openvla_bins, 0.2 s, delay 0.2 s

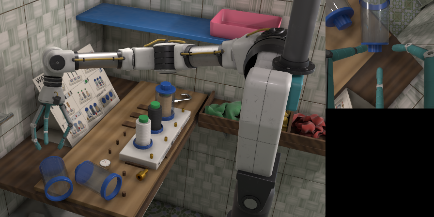R -387 122 1343, -12 97 19, -99 -13 3, 62, tips 0 -38 199, 33 19 199, -32 19 199. Base. Camera 1702, 5 -87 -50

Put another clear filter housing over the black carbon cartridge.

128 135 132 128 129 128 91 128 128 128 128 128 128 128 128 128 128 128 128
